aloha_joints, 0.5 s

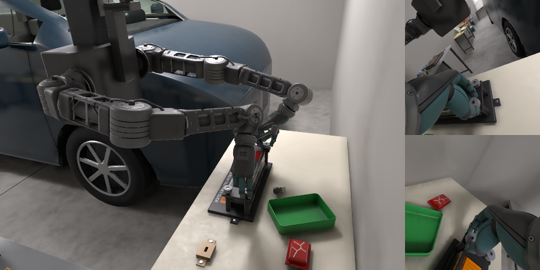R joints 89 21 -101 77 67 -106 139, 601 -171 963, 1 0 -100, 10 -100 0, 19, tips 14 27 124, 24 61 126, 6 61 125, -10 43 56. L joints 85 5 -98 24 121 -110 -136, 599 131 966, -1 -1 -100, 93 37 -1, 18, tips 15 -29 125, 24 -62 126, 6 -63 125, -10 -43 56. Torso joints 369. Base. Camera 770 -866 1517, -36 82 -45, 93 37 -6
[1.478, 0.083, -1.714, 0.423, 2.119, -1.911, -2.374, 0.19, 0.015, -0.029, 0.125, 0.024, -0.062, 0.126, 0.006, -0.063, 0.125, -0.010, -0.043, 0.056, 1.548, 0.364, -1.770, 1.337, 1.175, -1.859, 2.430, 0.19, 0.014, 0.027, 0.124, 0.024, 0.061, 0.126, 0.006, 0.061, 0.125, -0.010, 0.043, 0.056, 0.369, 0.000, 0.000, 0.000]

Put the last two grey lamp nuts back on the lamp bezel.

[1.482, 0.081, -1.718, 0.427, 2.115, -1.910, -2.368, 0.24, 0.015, -0.025, 0.125, 0.024, -0.065, 0.126, 0.006, -0.066, 0.125, -0.010, -0.043, 0.056, 1.549, 0.366, -1.771, 1.345, 1.174, -1.855, 2.425, 0.24, 0.014, 0.024, 0.124, 0.024, 0.064, 0.126, 0.006, 0.064, 0.125, -0.010, 0.043, 0.056, 0.369, 0.000, 0.000, 0.000]
